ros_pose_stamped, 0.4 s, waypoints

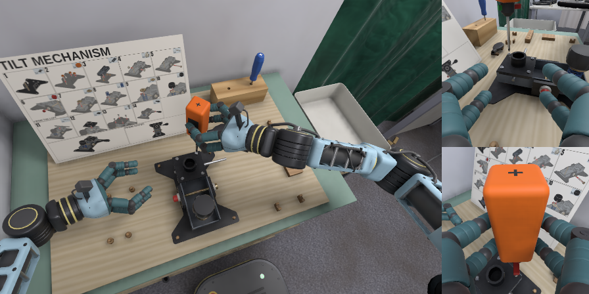R 549 80 229, 69 64 -34, 68 -73 1, 35, tips 19 -25 129, 19 26 131, -19 26 131, -19 -25 130. L 492 247 125, 24 -94 -22, -97 -25 -1, 59, tips 19 38 131, 19 -38 131, -19 -37 132, -19 38 131. Base. Camera 253 182 692, 42 -25 -87, -33 -94 11
right_pose: {position: {x: 0.5486, y: 0.0795, z: 0.2290}, orientation: {x: -0.762, y: -0.300, z: -0.535, w: 0.206}}
right_gripper: {position: 0.0352}
right_thumb: {thumb_x: 0.0186, thumb_y: -0.0254, thumb_z: 0.1295}
right_index: {index_x: 0.0186, index_y: 0.0260, index_z: 0.1307}
right_middle: {middle_x: -0.0186, middle_y: 0.0262, middle_z: 0.1306}
right_ring: {ring_x: -0.0186, ring_y: -0.0253, ring_z: 0.1303}
left_pose: {position: {x: 0.4920, y: 0.2473, z: 0.1254}, orientation: {x: 0.616, y: -0.481, z: 0.495, w: 0.381}}
left_gripper: {position: 0.0593}
left_thumb: {thumb_x: 0.0188, thumb_y: 0.0375, thumb_z: 0.1312}
left_index: {index_x: 0.0186, index_y: -0.0380, index_z: 0.1313}
left_middle: {middle_x: -0.0186, middle_y: -0.0374, middle_z: 0.1316}
left_ring: {ring_x: -0.0186, ring_y: 0.0381, ring_z: 0.1308}
base: {forward: 0.0000, left: 0.0000, turn_left: 0.000}

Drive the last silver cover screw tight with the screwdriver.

right_pose: {position: {x: 0.5475, y: 0.0798, z: 0.2163}, orientation: {x: -0.762, y: -0.300, z: -0.535, w: 0.206}}
right_gripper: {position: 0.0202}
right_thumb: {thumb_x: 0.0186, thumb_y: -0.0026, thumb_z: 0.1217}
right_index: {index_x: 0.0186, index_y: -0.0107, index_z: 0.1119}
right_middle: {middle_x: -0.0196, middle_y: -0.0106, middle_z: 0.1117}
right_ring: {ring_x: -0.0186, ring_y: 0.0089, ring_z: 0.1151}
left_pose: {position: {x: 0.4920, y: 0.2472, z: 0.1253}, orientation: {x: 0.616, y: -0.481, z: 0.495, w: 0.381}}
left_gripper: {position: 0.0595}
left_thumb: {thumb_x: 0.0188, thumb_y: 0.0377, thumb_z: 0.1312}
left_index: {index_x: 0.0186, index_y: -0.0385, index_z: 0.1312}
left_middle: {middle_x: -0.0186, middle_y: -0.0377, middle_z: 0.1316}
left_ring: {ring_x: -0.0186, ring_y: 0.0383, ring_z: 0.1316}
base: {forward: 0.0000, left: -0.0001, turn_left: 0.000}
